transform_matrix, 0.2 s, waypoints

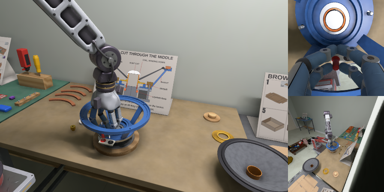R 576 -289 97, -5 1 -100, -16 -99 0, 0, tips 19 -4 146, 18 8 147, -18 12 146, -18 -14 146. Base. Camera 108 -533 488, 87 21 -45, 26 -96 5
matrix: 0.986 -0.160 -0.047 0.576 -0.159 -0.987 0.007 -0.289 -0.047 0.001 -0.999 0.097; gripper: 0.000; thumb: 0.019 -0.004 0.146; index: 0.018 0.008 0.147; middle: -0.018 0.012 0.146; ring: -0.018 -0.014 0.146
base: 0.000 0.000 0.000

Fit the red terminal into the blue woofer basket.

matrix: 0.986 -0.160 -0.047 0.575 -0.160 -0.987 0.007 -0.290 -0.047 0.001 -0.999 0.093; thumb: 0.019 0.002 0.144; index: 0.018 0.001 0.143; middle: -0.018 0.006 0.144; ring: -0.018 -0.007 0.144
